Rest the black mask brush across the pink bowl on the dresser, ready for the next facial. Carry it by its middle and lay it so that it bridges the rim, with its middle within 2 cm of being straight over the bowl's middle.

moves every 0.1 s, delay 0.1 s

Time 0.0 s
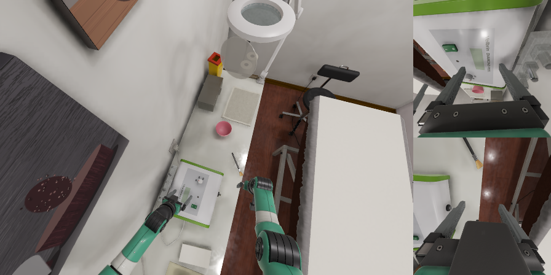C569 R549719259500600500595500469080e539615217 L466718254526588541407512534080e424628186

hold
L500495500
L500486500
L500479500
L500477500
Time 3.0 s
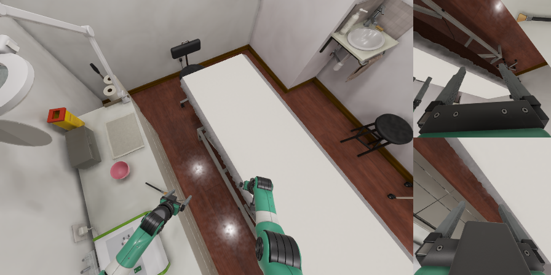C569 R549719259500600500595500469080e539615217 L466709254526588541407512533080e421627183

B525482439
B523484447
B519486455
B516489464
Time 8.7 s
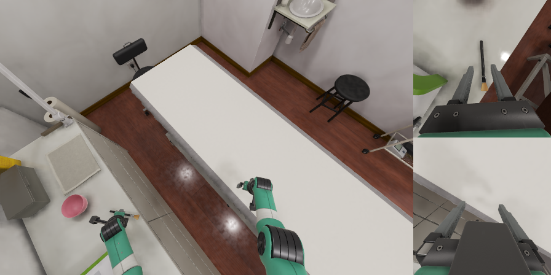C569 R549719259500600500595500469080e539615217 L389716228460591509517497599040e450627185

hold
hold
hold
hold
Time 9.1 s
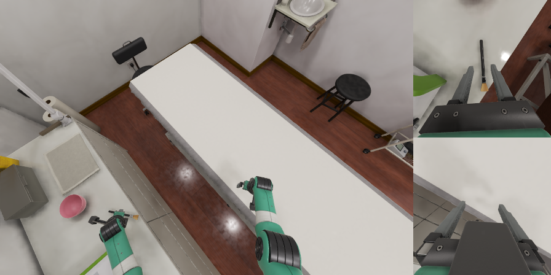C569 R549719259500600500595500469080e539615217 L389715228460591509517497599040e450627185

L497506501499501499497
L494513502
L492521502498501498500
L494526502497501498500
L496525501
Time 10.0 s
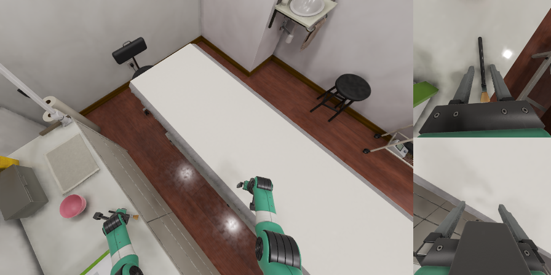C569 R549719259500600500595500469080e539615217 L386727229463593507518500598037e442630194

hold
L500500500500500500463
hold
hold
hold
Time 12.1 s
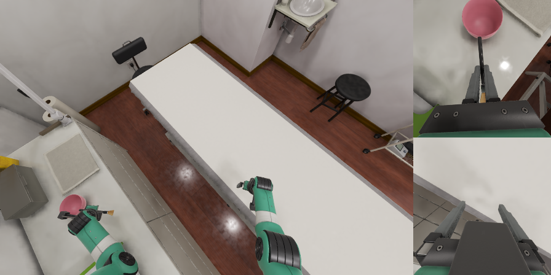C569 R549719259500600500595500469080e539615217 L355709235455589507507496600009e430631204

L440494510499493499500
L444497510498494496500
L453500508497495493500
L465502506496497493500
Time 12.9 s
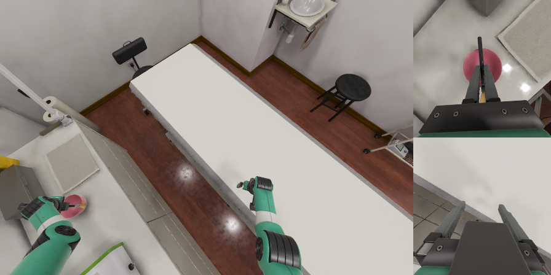C569 R549719259500600500595500469080e539615217 L327707240462593499496500600009e398620219

hold
hold
L500505501
L500510501
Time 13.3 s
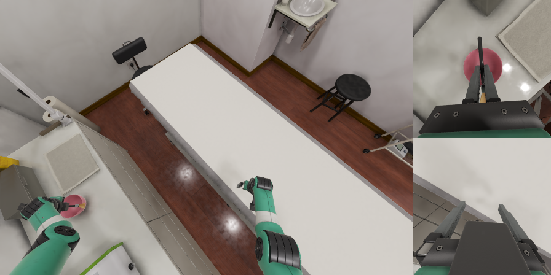C569 R549719259500600500595500469080e539615217 L327708239462593499496500600009e398620219

L500512501
L501511500
L501507500
L500504500
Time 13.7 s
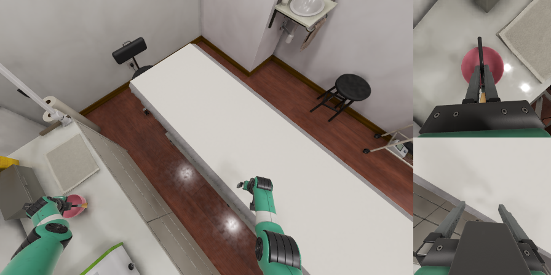C569 R549719259500600500595500469080e539615217 L327712240462593499496500600009e394617221

hold
hold
hold
L500500500500500500521
hold
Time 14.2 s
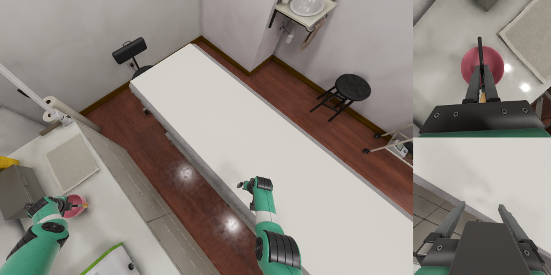C569 R549719259500600500595500469080e539615217 L327712240462593499496500600014e393616221

hold
hold
L500499500500500500508
L501491501501500501500
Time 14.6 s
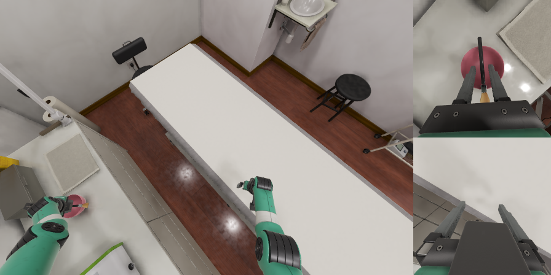C569 R549719259500600500595500469080e539615217 L327712240462593499496500600036e393616221

L504482501501500503523
L510475501504500508500
L516472502506500513527
L521473502507500514500
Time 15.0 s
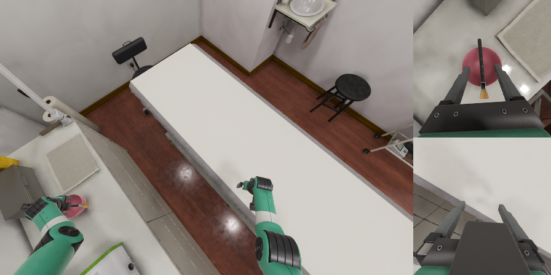C569 R549719259500600500595500469080e539615217 L329705240457590501496497600068e408625214

L524476502506500511505
L519482502504500507500
L511491501
L504497500
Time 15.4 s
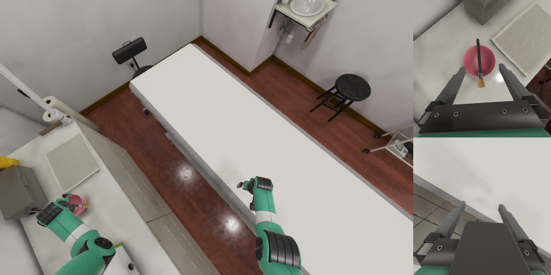C569 R549719259500600500595500469080e539615217 L336697241446584507497489599080e422629208

hold
hold
hold
hold
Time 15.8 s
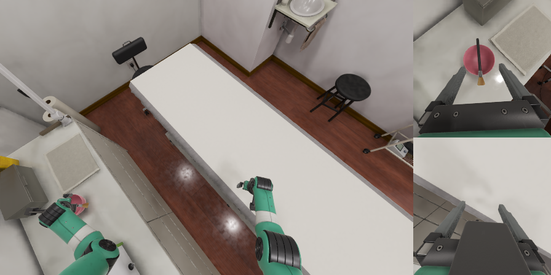C569 R549719259500600500595500469080e539615217 L337697241445583507497489599080e422630208

hold
hold
hold
hold
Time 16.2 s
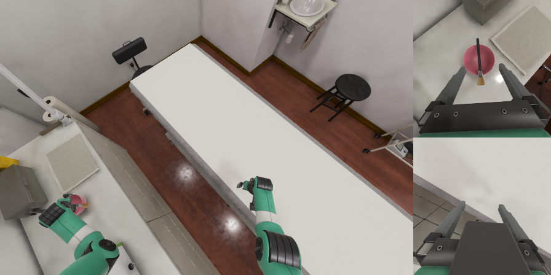C569 R549719259500600500595500469080e539615217 L337697241445583507497489599080e422629208

hold
hold
hold
hold
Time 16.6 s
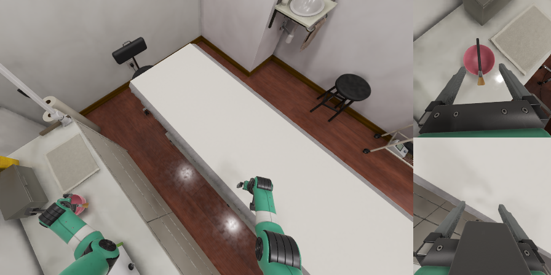C569 R549719259500600500595500469080e539615217 L337697241445583507497489599080e422629208

done
